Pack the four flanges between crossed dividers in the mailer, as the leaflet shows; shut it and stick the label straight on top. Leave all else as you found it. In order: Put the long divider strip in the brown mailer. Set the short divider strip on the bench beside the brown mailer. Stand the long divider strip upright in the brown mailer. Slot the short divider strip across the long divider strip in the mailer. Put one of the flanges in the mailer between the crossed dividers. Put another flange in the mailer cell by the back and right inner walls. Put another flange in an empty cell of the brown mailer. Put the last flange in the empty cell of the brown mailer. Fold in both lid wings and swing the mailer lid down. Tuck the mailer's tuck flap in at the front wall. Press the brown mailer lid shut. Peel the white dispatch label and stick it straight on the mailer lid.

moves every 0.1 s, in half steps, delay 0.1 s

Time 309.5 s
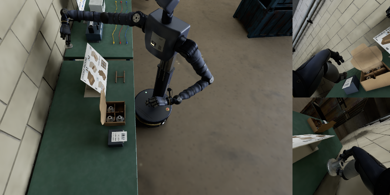C558 R357734521476589462538472412025t514526624i524567625m506567625r490543556l478542551e431709573 L525763396418554481553584512033t515477624i524429625m506430625r490460566l478460559e643747449

hold
hold
R501496502
L503500500
R503498495496500501500
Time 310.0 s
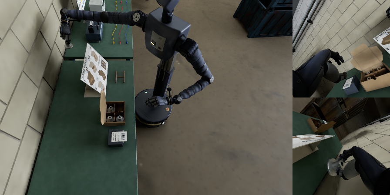C558 R357734521476589462537472412025t514526624i524567625m506567625r490543556l478542551e432709573 L525762396418554481553584512033t515477624i524429625m506430625r490460566l478460559e642747449

R506498482490502503500
R512500467481504505500
R520498454471504505500
R527498443465504504500
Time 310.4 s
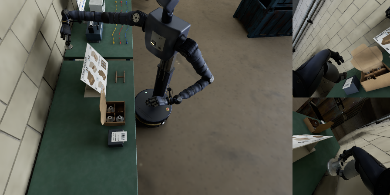C558 R359734515473584453537464414025t514526624i524567625m506567625r490543556l478542551e435713576 L525763396418554481553584512033t515477624i524429625m506430625r490460566l478460559e642747450

R535496434464506503500
R541496429464508503500e537568504
R546494429463508501500e541576494
R552494426463508498500
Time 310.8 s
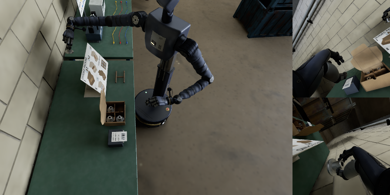C558 R366733501469569435534444425025t514526624i524567625m506567625r490543556l478542551e442727578 L525762396418554481553584512033t515477624i524429625m506430625r490460566l478460559e642747450

R558494422465508494500
R564494422469510489500
R570492427473510485500
R575494434478510482500
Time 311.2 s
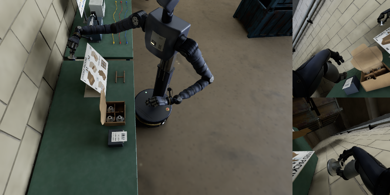C558 R377731486467555423527427437025t514526624i524567625m506567625r490543556l478542551e450738576 L525763396418554481553584512033t515477624i524429625m506430625r490460566l478460559e642747450

R580496440483512478500t502519495i498491498e548542503
R586498448486512475500e545528515
R589500458489514473500e536504536
R592504471495512474500e525480554
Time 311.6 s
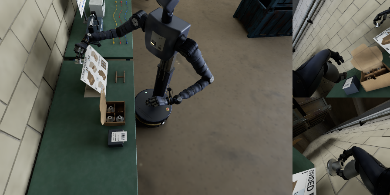C558 R394730472468549419509417445026t514526624i523566625m506567625r490543556l478542551e459746577 L525763396418554481553584512033t515477624i524429625m506430625r490460566l478460559e642747449

R597506485497510477500
R599508493499508483500
R600510501501504489500
R597512500503500495500
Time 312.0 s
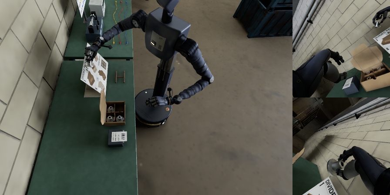C558 R414732468470553420491416447026t514526624i523566625m506567625r490543556l478542551e462736591 L525763396418554481553584512033t515477624i524429625m506430625r490460566l478460559e642747449

R596518493506498498500
R592530481508498501500
R582544469512500503500
R569554456515502503500
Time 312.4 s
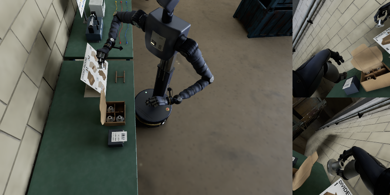C558 R437738466472558423489419443026t514526624i523566625m506567625r490543556l478542551e452720595 L525762396418554481553584512033t515477624i524429625m506430625r490460566l478460559e642747450

R558562447517504502500
R551568439518504501500
R545570434521504501500
R540570431524506501500
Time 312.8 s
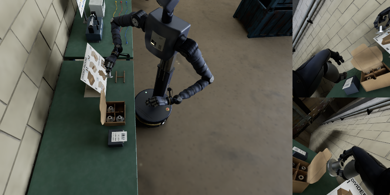C558 R448750457468565431488425435026t514526624i523566625m506567625r490543556l478542551e450731584 L525762396418554481553584512033t515477624i524429625m506430625r490460566l478460559e642747449

R536572429527508502500
R536572426528508501500
R535570424529508498500e514554388
R532570424532510498500e518546384
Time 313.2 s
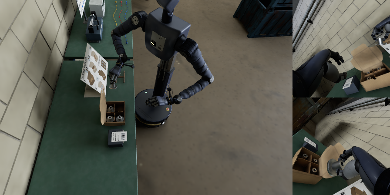C558 R455766442464576446484439423026t514526624i523566625m506567625r490543556l478542551e451746564 L525762396418554481553584512033t515477624i524429625m506430625r490460566l478460559e643747450

R531570423532510498500e526538381
R532568421533510497500
R532562424533512497500
R531550430530512499500
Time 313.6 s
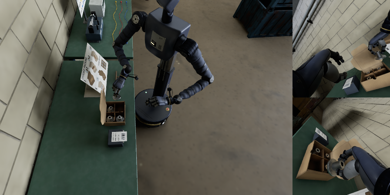C558 R462782426462587469477459412026t514526624i523566625m506567625r490543556l478542551e457755538 L525762396418554481553584512033t515477624i524429625m506430625r490460566l478460559e643747450

R527538441524510501500
R519524457516508500500
R508510481507504499500
R500502497
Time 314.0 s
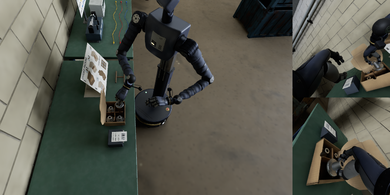C558 R468792413461591489470476408026t514526624i523567625m506567625r490543556l478542551e467757517 L525763396418554481553584513033t515477624i524429625m506430625r490460566l478460559e643747449

hold
hold
hold
R503518500t503519494m500493497
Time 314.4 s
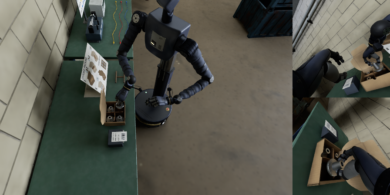C558 R467792413461591489470476408026t514526624i523567625m506567625r490543556l478542551e466757517 L525762396418554481553584512033t515477624i524429625m506430625r490460566l478460559e642747449

R503538500499500498500
R502558503e509506505
R501564502e512506503
R500560500e514508502
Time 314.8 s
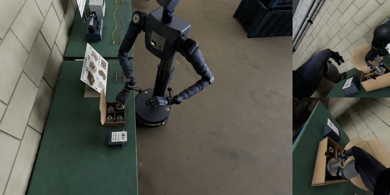C558 R468799413462592489470476408026t515526624i523567625m506567625r490543556l478542551e468758518 L525762396418554481553584512033t515477624i524429625m506430625r490460566l478460559e642747449

R500550500e513508500
R503534500e510504500
R503518500e507502499
R500506500t501519494m500493498e503500500
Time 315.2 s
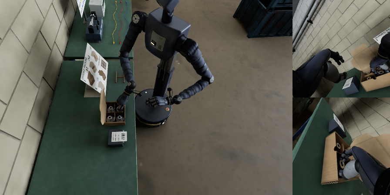C558 R468810413462592489470476408026t515526624i523567625m506567625r490543556l478542551e471759518 L525762396418554481553584512033t515477624i524429625m506430625r490460566l478460559e643747449

R498502501
hold
hold
Rt500509498i499495499m500496499
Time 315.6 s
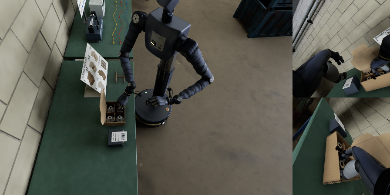C558 R468811413462592489470476408026t515527624i523567625m506567625r490543556l478542551e471759518 L525763396418554481553584512033t515477624i524429625m506430625r490460566l478460559e642747450

Rt501500500i500499500m500499500
Rt500498500i500502500m500501500
Rt500498500i500503500m500503500
hold
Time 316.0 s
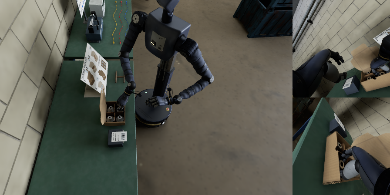C558 R468811413462592489470476408029t515525624i523568626m506568626r490543556l478542551e471759518 L525763396418554481553584512033t515477624i524429625m506430625r490460566l478460559e642747450

hold
R501494502t500498500
R500486503
R498466504
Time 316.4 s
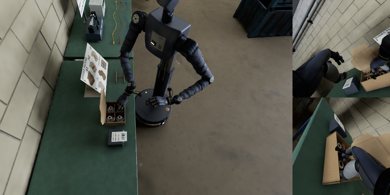C558 R468810413462592489470476408032t515524624i523570626m506570625r490543556l478542551e471759518 L525762396418554481553584512033t515477624i524429625m506430625r490460566l478460559e642747450

R498442504497500500500
R497426512493496498500r500499502l500499501
R489424529488490497500r500500504l501497503e455488546
R483432544481486495500r500499505l500499504e444484572
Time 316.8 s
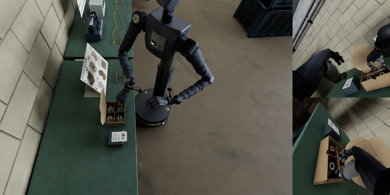C558 R468798415463591484471473408033t515523624i523570626m506570625r490543557l478542551e468758521 L525763396418554481553584512033t515477624i524429625m506430625r490460566l478460559e642747450

R480442556475482491500i501500500r500497505l501498504
R480450562473480491500r500497504l501499506
R481456563470480491500r500499504
R484460561470480491500r500500502
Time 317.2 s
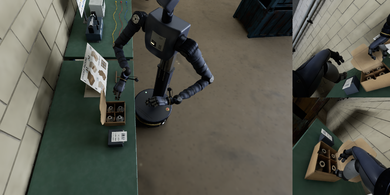C558 R463784428472588460483455412033t515523624i524570626m506570625r490540563l479539558e455753545 L525762396418554481553584512033t515477624i524429625m506430625r490460566l478460559e642747450

R487462558470482491500r500500502
R489462557471482492500r500500502
R490464559469482493500
R492464557469484493500
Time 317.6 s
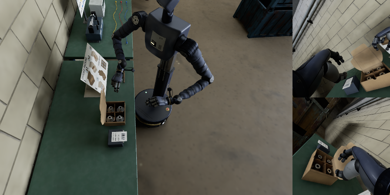C558 R461775439484578439491437423033t515523624i524570626m506570625r490540566l479539559e454747566 L525762396418554481553584512033t515477624i524429625m506430625r490460566l478460559e642747450

R493466556469484493500
R494472548475486494500
R496484537482490496500
R496492518489496499500
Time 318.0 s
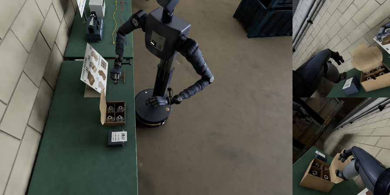C558 R461769448493567426495426433033t515523624i524570626m506570625r490540566l479539559e462747578 L525762397418554481553584512033t515477624i524429625m506430625r490460566l478460559e642747450

R498500507
hold
hold
hold
B500500502
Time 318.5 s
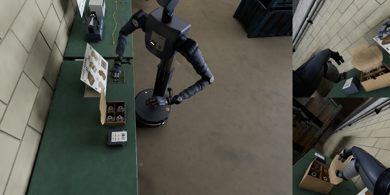C558 R461768450494564424496423436033t515523624i524570626m506570625r490540566l479539559e468749581 L525762396418554481553584512033t515477624i524429625m506430625r490460566l478460559e642747450

B500500509
B500500520
B500500531
R502500499500498500500 L502500499 B500500540
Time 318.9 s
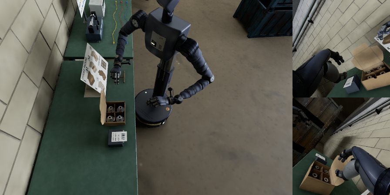C558 R463768446497564423498423436033t515523624i524570626m506570625r490540566l479539559e465749576 L529762395419554477552584514033t515477624i524429625m506430625r490460566l478460559e646747454

R502498499 B500500549
L503500500 B500500557
R502500499 B500500564
B500500570
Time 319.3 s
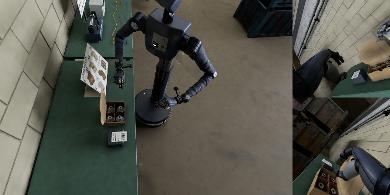C558 R475768433509564424508423436033t515523624i524570626m506570625r490540566l479539559e456749560 L548763392424554466550584522033t515477624i524429625m506430625r490460566l478460559e655747469

B500500575
L502500499 B500500578
B500500581
B500500582
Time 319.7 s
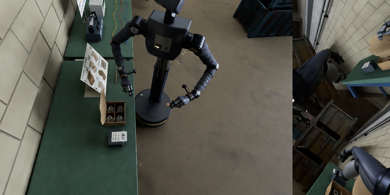C558 R493768418524564427521423439033t515523624i524570626m506570625r490540566l479539559e450749542 L573763393432554451544584531033t515477624i524429625m506430625r490460566l478460559e661747486

B500500582
B500500580
B500500577
B500500572
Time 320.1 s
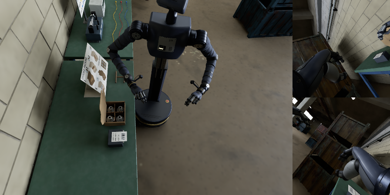C558 R521768404543564436536423447033t515523624i524570626m506570625r490540566l479539559e447749509 L605763401447554435534584542033t515477624i524429625m506430625r490460566l478460559e665747518

B500500566
B500500560
B500500552
B500500544
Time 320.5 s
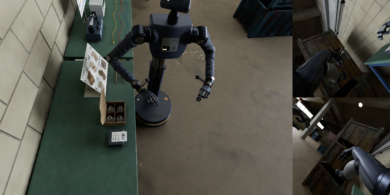C558 R543768399554564446546423455033t515523624i524570626m506570625r490540566l479539559e450749489 L626763413461554426526584548033t515477624i524429625m506430625r490460566l478460559e663747538

L497498500 B500500534
R497500500 B500500524
B500500514
R497500500 L499500498 B502500505
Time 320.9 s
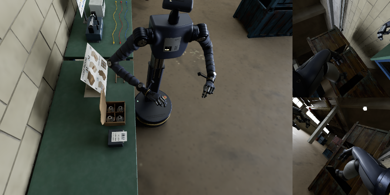C558 R554768398559564451550423459033t515523624i524570626m506570625r490540566l479539559e452749482 L635762419467554423521584550033t515477624i524429625m506430625r490460566l478460559e661747545

B508500500
B517500499
B527500499
L501504492 B537500499
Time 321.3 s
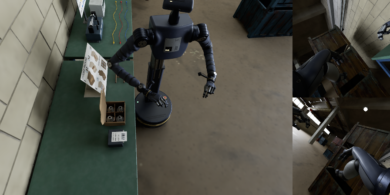C558 R555768395559564451550423460033t515523624i524570626m506570625r490540566l479539559e454749474 L636762416468554422521584550033t515477624i524429625m506430625r490460566l478460559e662747539

B546500499
B553500499
B559500499
B564500499
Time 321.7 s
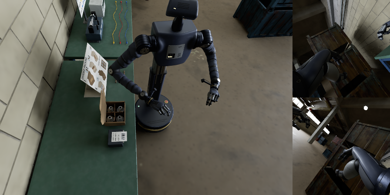C558 R559768377559564451550423459033t515523624i524570626m506570625r490540566l479539559e457749459 L640762398468554422521584550033t515477624i524429625m506430625r490460566l478460559e666747524

B568500499
B569500499
B569500499
B568500499
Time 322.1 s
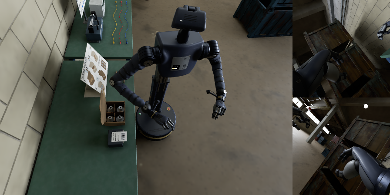C558 R564768349559564451550423459033t515523624i524570626m506570625r490540566l479539559e463749432 L646762370468554423521584550033t515477624i524429625m506430625r490460566l478460559e672747496

B565500499
B559500499
B553500499
B546500499
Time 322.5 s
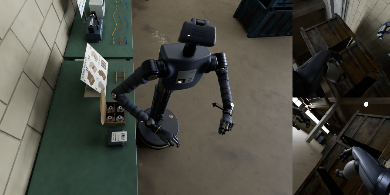C558 R571768319559564451550424459033t515523624i524570626m506570625r490540566l479539559e470749400 L652763339467555423521584550033t515477624i524429625m506430625r490460566l478460559e679747463

B538500500
B528500500
B518500500
B508500499
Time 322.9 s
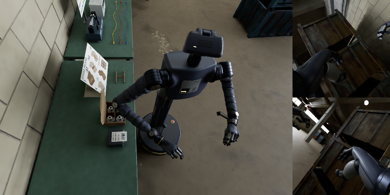C558 R574769304559565451550424459033t515523624i524570626m506570625r490540566l479539559e472749387 L655763324467555423521584550033t515477624i524429625m506430625r490460566l478460559e681747451

B502500497
B499500492
B499500484
B500500477
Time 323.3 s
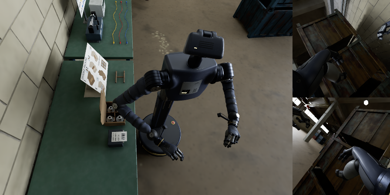C558 R572768304558564450549423459033t515523624i524570626m506570625r490540566l479539559e472749388 L654762323467554423522584550033t515477624i524429625m506430625r490460566l478460559e682747449

B500500470
R499500498 B500500464
R497500502500502500500 B500500457
L498498501 B500500451
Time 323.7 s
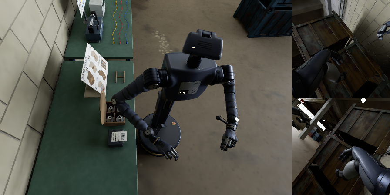C558 R561768305553564445545424454033t515523624i524570626m506570625r490540566l479539559e469749401 L644763316459554427527584547033t515477624i524429625m506430625r490460566l478460559e684747437

B500500446
L499500498 B500500441
R499500498 B500500436
B500500431
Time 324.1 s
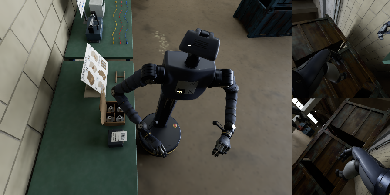C558 R544768309544564437537423448033t515523624i524570626m506570625r490540566l479539559e467749415 L628762308449554433533584543033t515477624i524429625m506430625r490460566l478460559e686747423

L498500501 B500500427
B500500424
B500500421
B500500419
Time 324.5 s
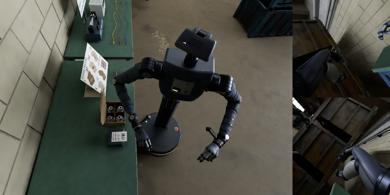C558 R518768320527564429524423440033t515523624i524570626m506570625r490540566l479539559e470749445 L599762299434554448543584534033t515477624i524429625m506430625r490460566l478460559e682747394

B500500416
B500500415
B500500414
B500500414
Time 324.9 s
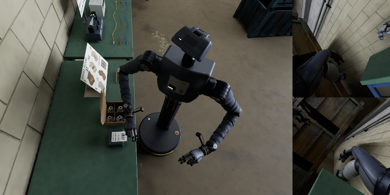C558 R497768336511564424510424436033t515523624i524570626m506570625r490540566l479539559e476749465 L572762297425554463549584524033t515477624i524429625m506430625r490460566l478460559e675747375

B500500413
B500500414
B500500416
B500500418
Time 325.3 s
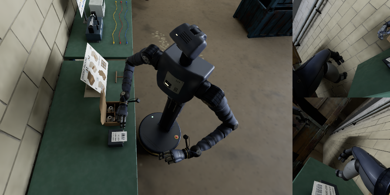C558 R478768359492564424493424436033t515523624i524570626m506570625r490540566l479539559e491749490 L541762303418554483553584511033t515477624i524429625m506430625r490460566l478460559e660747352

B500500421
B500500424
B500500428
B500500431
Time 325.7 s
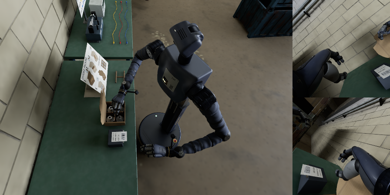C558 R466768387472564429477423440033t515523624i524570626m506570625r490540566l479539559e514749512 L511762317416554506554584496033t515477624i524429625m506430625r490460566l478460559e637747331

B500500436
B500500441
B500500447
B500500452
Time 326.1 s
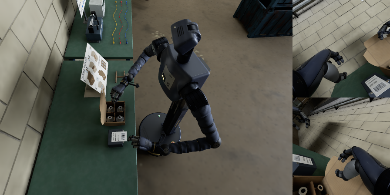C558 R461768406461564434467423445033t515523624i524570626m506570625r490540566l479539559e527749520 L495762329418554519553584487033t515477624i524429625m506430625r490460566l478460559e624747324

B500500458
L502500499 B500500464
R499500498 B500500471
B500500478
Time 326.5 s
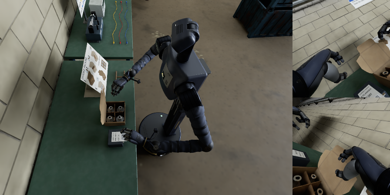C558 R461768423452564441460423450033t515523624i524570626m506570625r490540566l479539559e543749526 L483762342422554531551584480033t515477624i524429625m506430625r490460566l478460559e609747318

L502500499 B500500485
R500500497 B500500491
hold
hold
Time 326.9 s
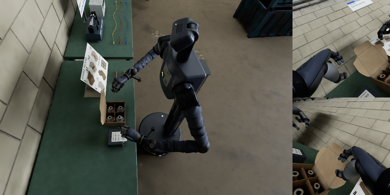C558 R461768427450564442458423451033t515523624i524570626m506570625r490540566l479539559e546749527 L480762346423554534550584478033t515477624i524429625m506430625r490460566l478460559e606747317

hold
R495492504498502494500t500504500i500496500m500496500 L492494503502498496500t500496500i500503500m500504500
R488484507496504488500 L485488507505494491500
R479474512492508481500t500504500 L470484511509490483500
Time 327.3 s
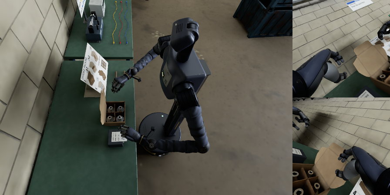C558 R460767428451565442455424453030t515524624i524569626m506569625r490540566l479539559e543747529 L479762346424555533552583480030t515476624i524430625m506432625r490460566l478460559e604746315

R473466514492512473500t500503499i499497499m500498499r500500499 L461482512511486476500t501500500i500499500m500499500
R470462513491514469500t500501500i500499500m500499500r499500500 L456486509512482473500t501496499i500501500m500501500r500500499
R470464511491518469500t500503499i500498499m500498499r500500499 L457494506512482473500t500499500m500500501r500499500
R473468508494520469500t501507499i500496499m500496499r500500497l500501498 L458502505512482473500t500497500i500501500m500502500r500500499
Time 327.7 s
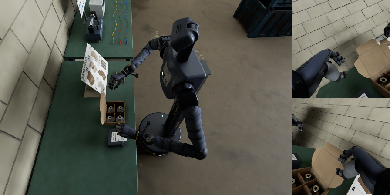C558 R455760430459570442437432462023t515528624i524566625m506566625r490540566l479539559e530737535 L471759348431565531567574493025t516472624i524432625m506433625r490460566l478460559e593739302

R477470506496522472500t500500501i500501500m500501500r500500501l500500501 L460506504513482472500t500492498i500504499m500504498r500500498l501500498
R480476503497526474500t500498501r500500501l500500501 L459508506515480473500t499500500i500499500m500501499r500501500l501501501
R480480500499526476500 L458508508515480473500t500495499i500502500m500503499r500500499l500500499
R482486499497526477500 L457504513513480472500t500504501i500498501m500498501r500500501l500500502
